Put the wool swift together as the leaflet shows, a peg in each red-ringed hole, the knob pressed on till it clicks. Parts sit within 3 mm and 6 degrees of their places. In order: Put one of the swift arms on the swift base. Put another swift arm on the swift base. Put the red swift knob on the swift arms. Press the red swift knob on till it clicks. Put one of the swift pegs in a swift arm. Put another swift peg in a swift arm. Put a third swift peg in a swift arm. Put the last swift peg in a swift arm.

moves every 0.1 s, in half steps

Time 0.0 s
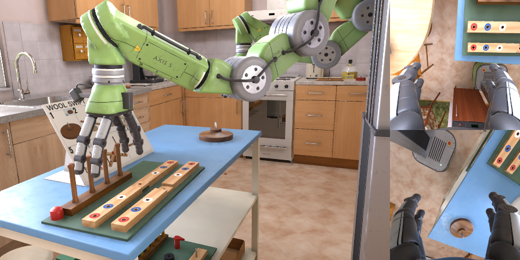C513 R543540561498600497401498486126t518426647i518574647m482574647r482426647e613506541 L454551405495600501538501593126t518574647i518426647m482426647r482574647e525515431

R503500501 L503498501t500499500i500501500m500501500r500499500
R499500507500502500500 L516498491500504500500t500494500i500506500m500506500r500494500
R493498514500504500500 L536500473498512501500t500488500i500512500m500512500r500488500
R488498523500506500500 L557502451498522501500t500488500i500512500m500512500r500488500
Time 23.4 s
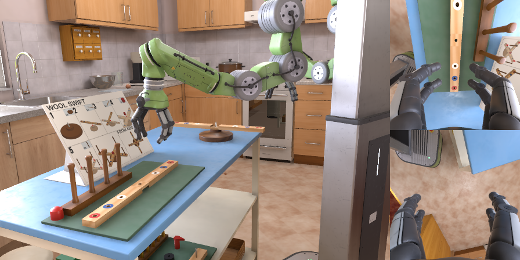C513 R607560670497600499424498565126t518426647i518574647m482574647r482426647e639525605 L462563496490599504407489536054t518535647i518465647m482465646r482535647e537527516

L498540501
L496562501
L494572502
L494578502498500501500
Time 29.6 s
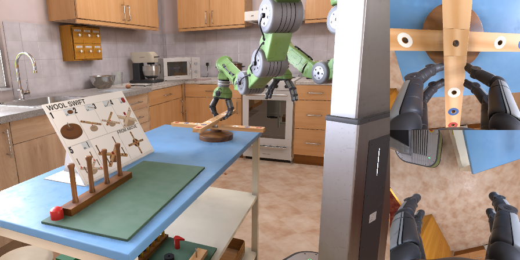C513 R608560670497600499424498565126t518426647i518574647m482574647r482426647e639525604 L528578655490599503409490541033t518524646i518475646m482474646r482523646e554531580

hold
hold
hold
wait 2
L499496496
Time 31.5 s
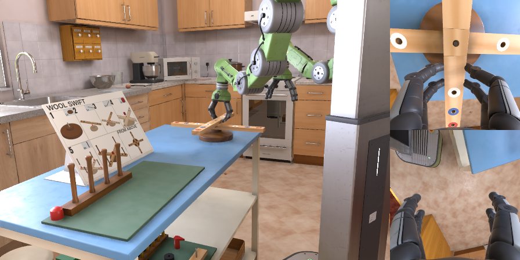C513 R608560670497600499424498565126t518426647i518574647m482574647r482426647e639525604 L527582655491600501409491540033t518524646i518475646m482474646r482523646e553531581

L501508498
L501510498
L499508498
L499508496
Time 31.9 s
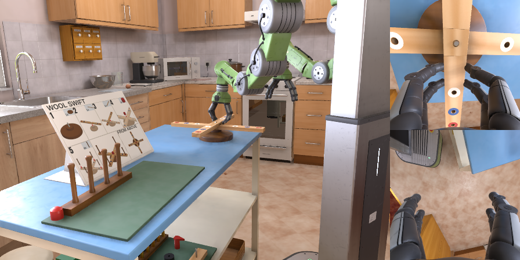C513 R608560670497600499424498565126t518426647i518574647m482574647r482426647e639525604 L527585655491600501409491540033t518524646i518475646m482474646r482523646e553532581

L499508496
L501510496
L501508496
L501506496
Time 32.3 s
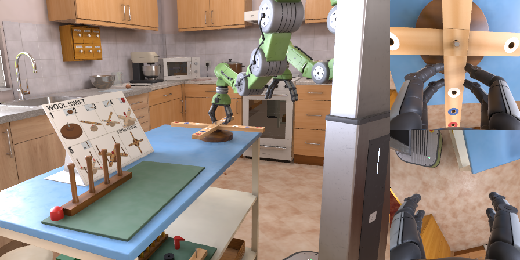C513 R608560670497600499424498565126t518426647i518574647m482574647r482426647e639525604 L527587655491600501409491540033t518524646i518475646m482474646r482523646e553532580

L499504498
hold
hold
hold
L499500496t500473489i500541479m500540481r500463482
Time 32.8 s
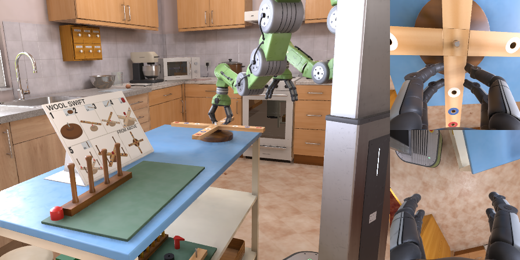C513 R608560670497600499424498565126t518426647i518574647m482574647r482426647e639525604 L527588655491600501409491540033t519524646i518475646m482474646r482523646e553532580

Lt500490497i500515495m500515496r500486496
Lt500501500i500500501m500500501r500500501
Lt500501500i500499500m500499500r500501500
Lt500502500i500499500m500499500r500501500
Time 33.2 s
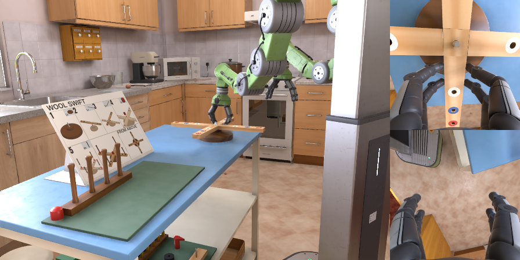C513 R608560670497600499424498565126t518426647i518574647m482574647r482426647e639525604 L527588655491600501409491540038t519526646i518472647m482472647r482526647e553532580

Li500499499m500499499r500501499
Lt500505500i500495500m500495500r500506500
Lt500509500i500492500m500492500r500510500
Lt500507500i500493500m500493500r500509500
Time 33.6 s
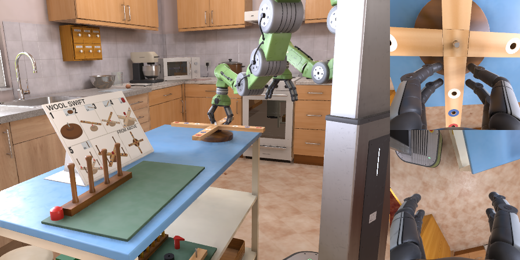C513 R608560670497600499424498565126t518426647i518574647m482574647r482426647e639525604 L527588655491600501409491540050t519533646i518467647m482467647r482532646e553532580

Li500496500m500497500r500505500
L501494498i500499500
L501480498
L499462498
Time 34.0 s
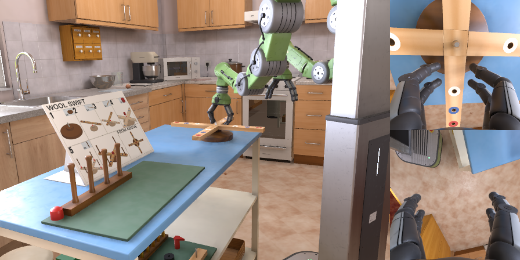C513 R608560670497600499424498565126t518426647i518574647m482574647r482426647e639525604 L527585655491600501409491540054t519534646i518465647m482465647r482535646e553532580

L499444498
L499432498
L499424498
L499426498
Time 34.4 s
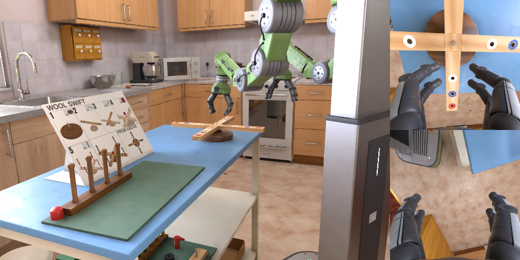C513 R608560670497600499424498565126t518426647i518574647m482574647r482426647e639525604 L527571655491600501409491540054t519534646i518465647m482465647r482535646e553528582

L501452498499500498500
hold
hold
hold
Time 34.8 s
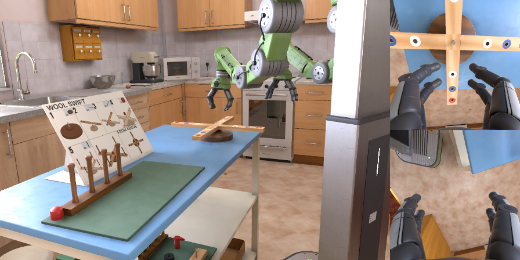C513 R608560670497600499424498565126t518426647i518574647m482574647r482426647e639525604 L527567655492600501409492540054t519534646i518465647m482465647r482535646e552525583

L499498498
B497505500
B491515500
B485526500
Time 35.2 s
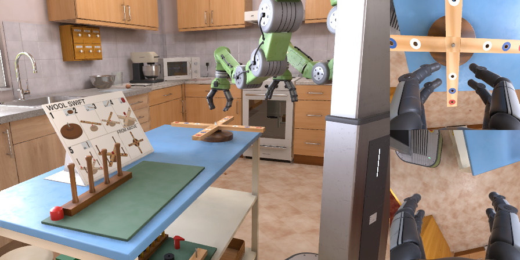C513 R607560667497600499424498565126t518426647i518574647m482574647r482426647e638525602 L526568652491600500409492540054t519534646i518465647m482465647r482535646e551525580

B479536500
B474544500
B470551500
B468555501
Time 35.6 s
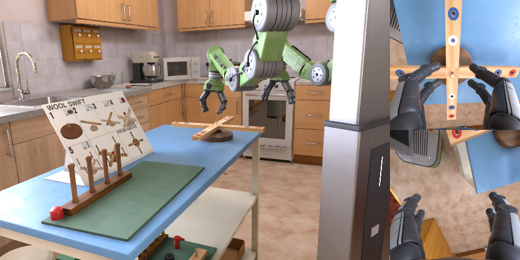C513 R597559645497600499424498565126t518426647i518574647m482574647r482426647e630525583 L515567630492600501409492540054t519534646i518465647m482465647r482535646e543526561

B467557501
B467556500
B468554500
B471549500
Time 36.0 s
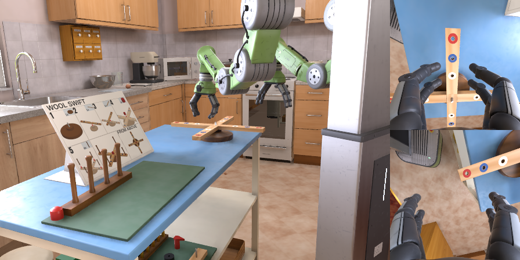C513 R585560620497600499424498565126t518426647i518574647m482574647r482426647e619525558 L504567605492600501409492540054t519534646i518465647m482465647r482535646e532525536

B475543501
B480534500
B485525500
B492514500
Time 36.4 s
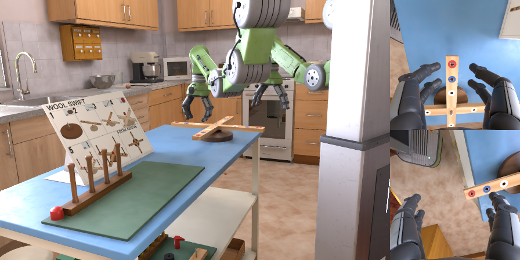C513 R579559605497600500424498565126t518426647i518574647m482574647r482426647e611525542 L498567590492600501409492540054t519534646i518465647m482465647r482535646e524525520

hold
hold
hold
hold
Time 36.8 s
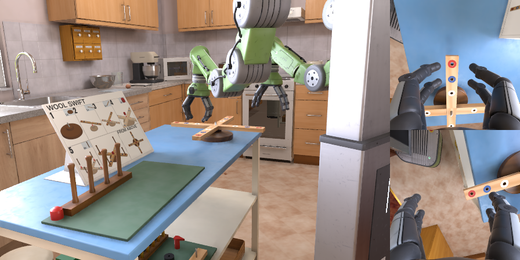C513 R579560607497600499424498565126t518426647i518574647m482574647r482426647e611525541 L498567592491600501409492540054t519534646i518465647m482465647r482535646e524525519

hold
hold
hold
hold
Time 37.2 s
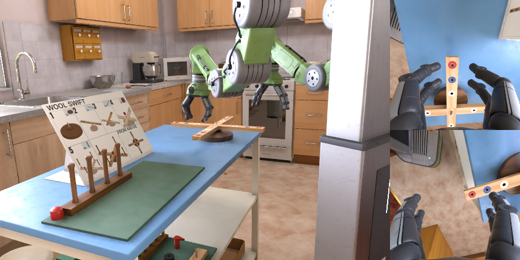C513 R579559605497600500424498565126t518426647i518574647m482574647r482426647e611525541 L498567591492600501409492540054t519534646i518465647m482465647r482535646e524525519

hold
hold
L487490474505500503500t500498500i500502500m500502500r500498500
L472478448510500506500t500496500i500506499m500506499r500494499
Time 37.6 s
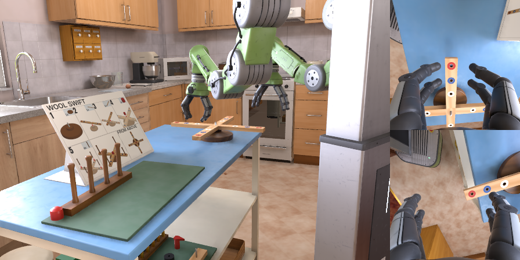C513 R579560606497600499424498565126t518426647i518574647m482574647r482426647e611525541 L496566588490599503409490540052t519534646i518465647m482466647r482535646e524526517

L459470424514500507500t500485497i500522495m500522495r500478495
L452466411515500509500t500498500i500503500m500504500r500497500
L448464404515500509500t500503501i500497501m500496501r500504501
L446464405515500510500
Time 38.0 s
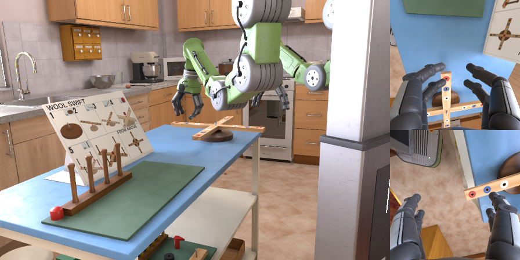C513 R579560606497600499424498565126t518426647i518574647m482574647r482426647e611525541 L486559570484598515410479538043t519530646i518472646m482472646r482529646e524533501

L444468407515500510500m500494501
L444470407511498510500
L444474405508498508500i500499500
L445478403506500507500
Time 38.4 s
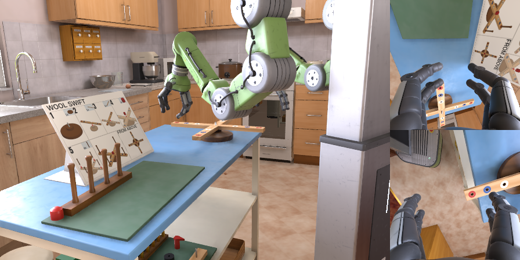C513 R579560606497600499424498565126t518426647i518574647m482574647r482426647e611525541 L474553551478595524411470535047t519532647i518469646m482468647r482532646e524537486

L445482401502500508500
L443484403500498508500
L441488404498496507500
L441492404494496508500
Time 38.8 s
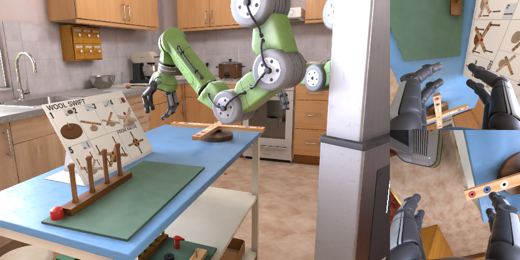C513 R579560606497600499424498565126t518426647i518574647m482574647r482426647e611525541 L462550531473593525412466534048t519532647i518468646m482468647r482532646e525538476

L443496403491498506500
L443498403489498507500
L443500401489496505500
L443498403489496505500
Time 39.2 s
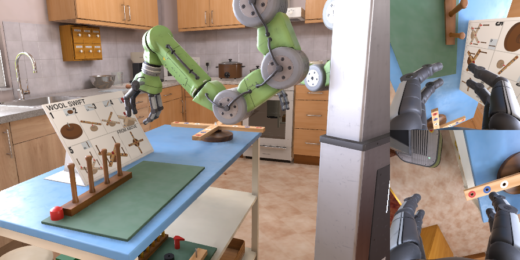C513 R579560606497600499424498565126t518426647i518574647m482574647r482426647e611525541 L450550511469593518413465534048t519532647i518468646m482468647r482532646e524537471

L443500403491496504500
L444502405491496504500
L444508405490498503500
L444512405490498501500
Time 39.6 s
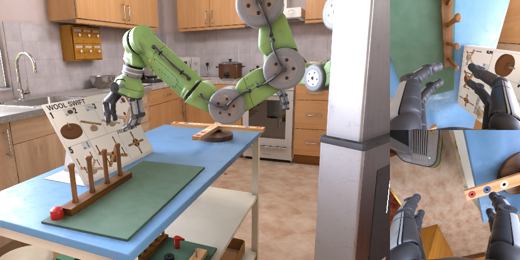C513 R579560606497600499424498565126t518426647i518574647m482574647r482426647e611525541 L438551491468594512413466535048t519532647i518468646m482468647r482532646e520536468

L444518405491498498500
L444524405493498496500
L445530409496498491500
L445534409495498489500
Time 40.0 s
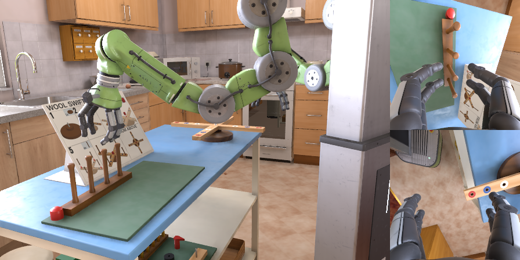C513 R579560606497600499424498565126t518426647i518574647m482574647r482426647e611525541 L426557471473596508411472536048t519532647i518468646m482468647r482532646e512534464

L445542411496498486500
L448546412496500485500
L449550416497500482500
L449552416497500480500
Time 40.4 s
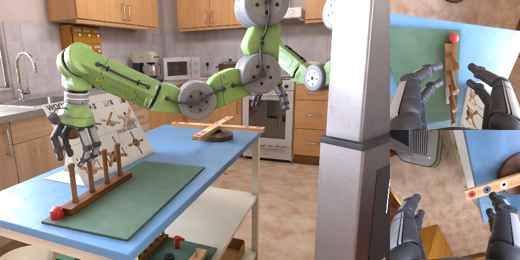C513 R579560606497600499424498565126t518426647i518574647m482574647r482426647e611525541 L415567453486599506408485536048t519532647i518468646m482468647r482532646e498530458

L449552418499498480500
L452552420499498482500
L459544430498500484500
L469532446497500488500
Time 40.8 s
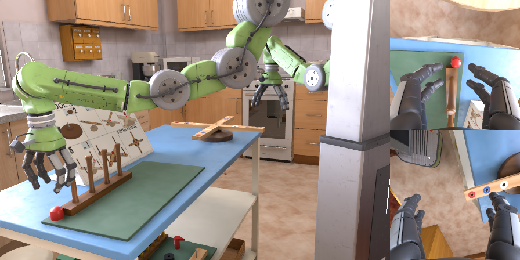C513 R579559605497600499424498565126t518426647i518574647m482574647r482426647e611525541 L405578437501600506407499536048t519532647i518468646m482468647r482532646e482522450

L484514471
hold
hold
hold
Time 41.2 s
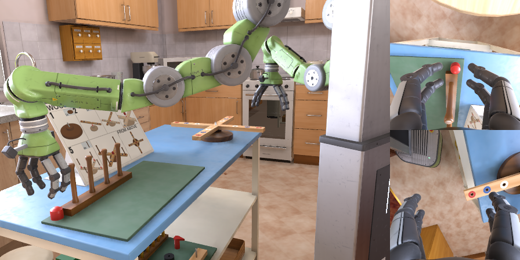C513 R579560606497600499424498565126t518426647i518574647m482574647r482426647e611525541 L404579435502600505406500535048t519532647i518468646m482468647r482532646e478520448

L502498499500500500500
L502500499
L501510502
L502528506500502500500
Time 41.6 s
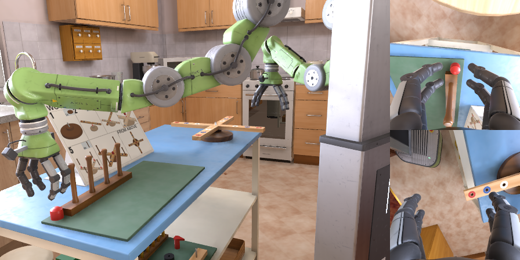C513 R579559605497600499424498565126t518426647i518574647m482574647r482426647e611525541 L404581435502600505407500536048t519532647i518468646m482468647r482532646e478520449

L502544508
L503556505
L502554501
L502544499
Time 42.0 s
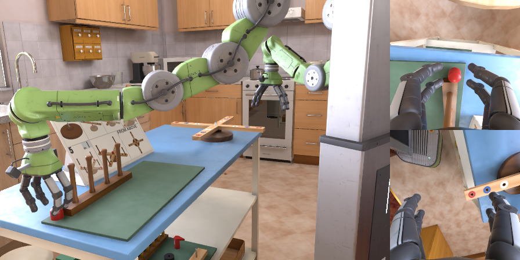C513 R579560606497600499424498565126t518426647i518574647m482574647r482426647e611525541 L403592436503600505407501536048t519532647i518468646m482468647r482532646e477522449

L504532499
L504522499501500502500
L504512501
hold
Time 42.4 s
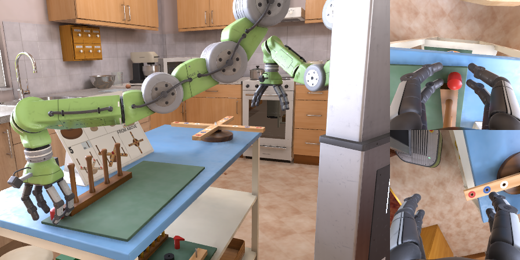C513 R579560606497600499424498565126t518426647i518574647m482574647r482426647e611525541 L404597436502600505407500536048t519532647i518468646m482468647r482532646e477524449

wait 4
L502498499
hold
L504496501
hold
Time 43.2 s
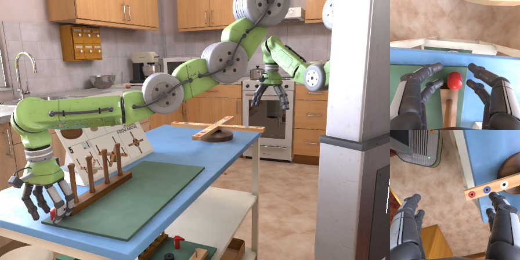C513 R579560606497600499424498565126t518426647i518574647m482574647r482426647e611525541 L404597437502600505407500536048t519532647i518468646m482468647r482532646e478524449

L504498499
hold
L502498499t500490500i500509500m500509500r500491500
Lt500481501i500509502m500509502r500491503
Lt500481500i500509502m500510502r500491502
Lt500484499i500510501m500511501r500490501
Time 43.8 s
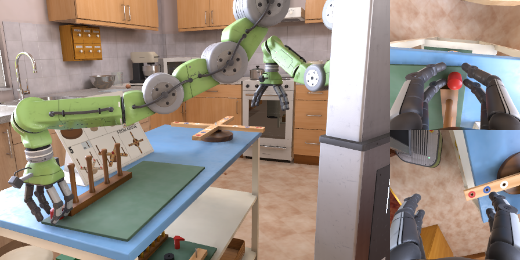C513 R579560606497600499424498565126t518426647i518574647m482574647r482426647e611525541 L404597437502600505407500536025t519516648i518476648m482476648r482525648e478524449

Li500512499m500513499r500487499
Li500513499m500514498r500487499
Li500510499m500515497r500486498
Lr500485497
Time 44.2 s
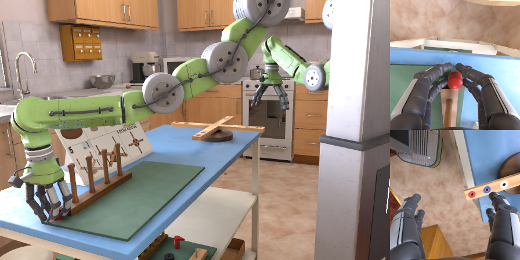C513 R579560606497600499424498565126t518426647i518574647m482574647r482426647e611525541 L404597437502600505407500536003t519508646i518489647m482480650r482521650e478524449

Li500503499
hold
hold
L504490499
L504476499
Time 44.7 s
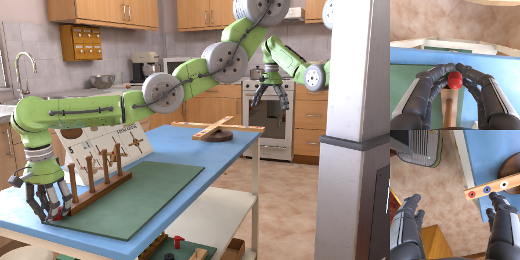C513 R579560606497600499424498565126t518426647i518574647m482574647r482426647e611525541 L404596437502600505407500536000t519508646i518492647m482480650r482521650e478524449

L502450499
L502426501
L502410501
L509406502
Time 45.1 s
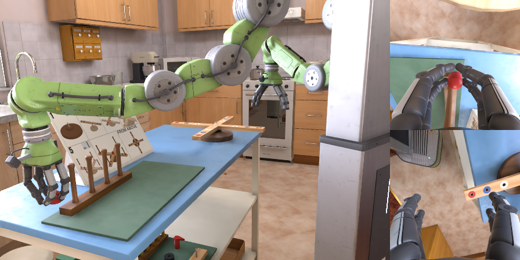C513 R579560606497600499424498565126t518426647i518574647m482574647r482426647e611525541 L404583437501600505407500536000t519508646i518492647m482480650r482521650e479522449

L530416504
L558436509
L582464513
L595486516
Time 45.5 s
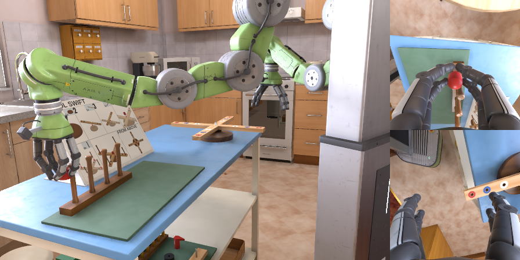C513 R579560606497600499424498565126t518426647i518574647m482574647r482426647e611525541 L414570438501600505407499536000t519508646i518492647m482480650r482521650e488522451

L602498519
L600498519
L585500515
L565500512
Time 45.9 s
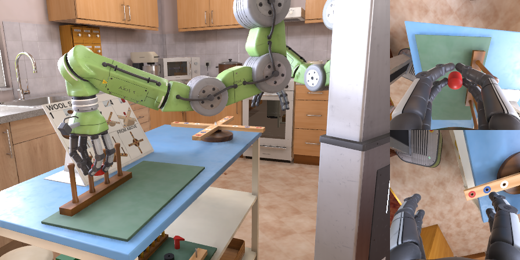C513 R579560606497600499424498565126t518426647i518574647m482574647r482426647e611525541 L434569442500600505407499536000t519508646i518492647m482480650r482521650e506528455

L539500506
hold
hold
hold
